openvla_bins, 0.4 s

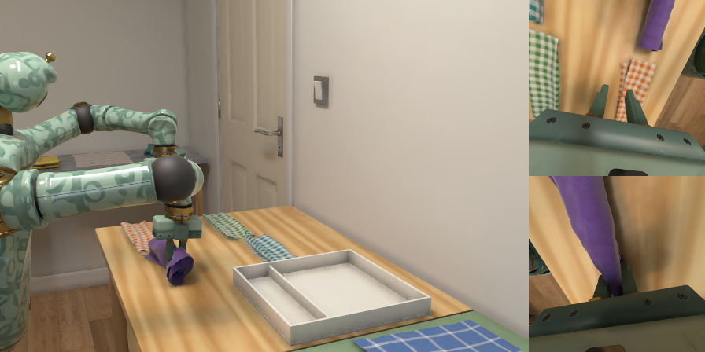R -219 218 1367, -9 98 17, 92 2 40, 16. L -273 67 1577, 4 99 12, -92 8 -39, 30. Base. Camera 521, -1 -98 -21

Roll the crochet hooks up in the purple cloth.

129 131 129 135 131 113 28 128 128 128 128 128 128 70 128 128 128
